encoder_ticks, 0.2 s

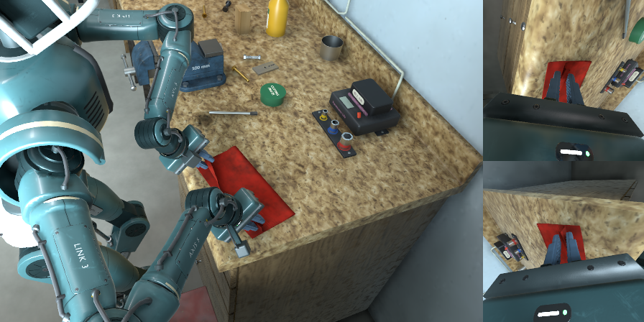R joints 62 83 -82 135 44 -51 -38, 414 -280 397, 59 15 -79, -76 -20 -61, 12. L joints 90 -9 -106 108 58 -101 44, 357 -72 399, 59 16 -80, 77 20 61, 13. Torso joints 416. Base. Camera 184 -730 1180, 25 61 -75, 94 -33 5
2756,2995,1111,3586,2544,1463,1616,12,3070,1942,841,3276,2708,898,2547,13,416,0,0,2048

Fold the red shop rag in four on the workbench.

2755,2999,1111,3587,2544,1466,1614,16,3070,1941,842,3277,2708,896,2548,16,416,0,0,2048
